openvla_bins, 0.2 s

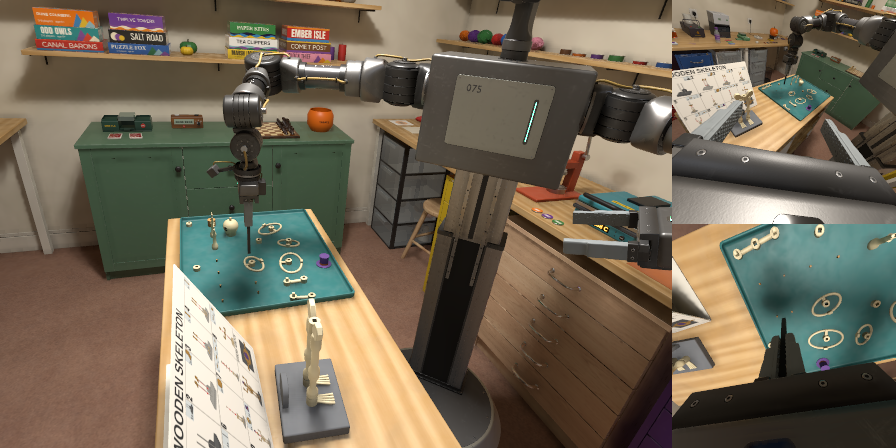R -233 -10 1079, -8 89 45, -25 -45 86, 7. L 363 10 610, -82 -5 57, 55 -34 76, 110. Base. Camera 726, 8 -89 -45

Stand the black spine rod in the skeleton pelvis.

145 132 94 128 128 128 1 128 128 128 128 128 128 255 128 128 128
